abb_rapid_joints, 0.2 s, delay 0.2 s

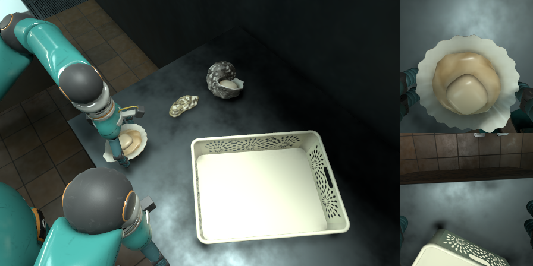R joints 36 146 25 108 -32 91 131, 370 -237 1044, 0 0 -100, 0 100 0, 126, tips 0 -75 146, 12 74 147, -12 74 147. L joints 140 48 -69 101 -71 98 -34, 449 -2 960, 8 -4 -100, -52 -85 0, 100, tips 0 60 146, 12 -56 147, -12 -57 146. Torso joints 299. Camera 411 -362 1563, 30 38 -88, 79 -62 0
T_ROB_R: MoveAbsJ [35.9,145.8,25.2,108.4,-32.1,90.9,130.9], vmax, fine, tool0;
T_ROB_R: g_MoveTo 126.1;
T_ROB_R: Set_thumb [0.0,-74.9,145.6];
T_ROB_R: Set_index [11.5,73.6,146.7];
T_ROB_R: Set_middle [-11.5,73.6,146.7];
T_ROB_L: MoveAbsJ [139.7,47.7,-69.2,101.3,-70.8,97.8,-33.6], vmax, fine, tool0;
T_ROB_L: g_MoveTo 99.8;
T_ROB_L: Set_thumb [0.0,60.4,145.8];
T_ROB_L: Set_index [11.5,-56.3,147.1];
T_ROB_L: Set_middle [-11.5,-56.7,146.2];
Set_torso [298.7];

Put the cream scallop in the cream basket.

T_ROB_L: MoveAbsJ [142.2,47.6,-69.0,98.8,-68.8,99.4,-34.8], vmax, fine, tool0;
T_ROB_L: g_MoveTo 84.8;
T_ROB_L: Set_thumb [0.0,48.2,147.4];
T_ROB_L: Set_index [11.5,-48.2,148.0];
T_ROB_L: Set_middle [-11.5,-43.9,147.1];
